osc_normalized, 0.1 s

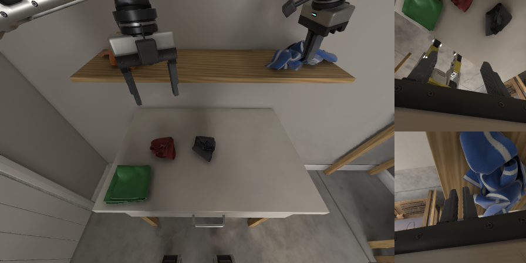R 579 -340 1178, 9 -25 -96, 99 14 6, 10. L 403 94 1154, -12 -6 -99, 41 -91 0, 77. Base. Head 0 49. Camera 118 0 1345, 66 0 -75, 0 -100 0

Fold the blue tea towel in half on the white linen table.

[0.039, -0.016, -0.044, 0.000, 0.000, 0.000, 0.82, 0.000, 0.000, 0.000, 0.000, 0.000, 0.000, -0.41, 0.000, 0.000, 0.000, 0.000, 0.000]
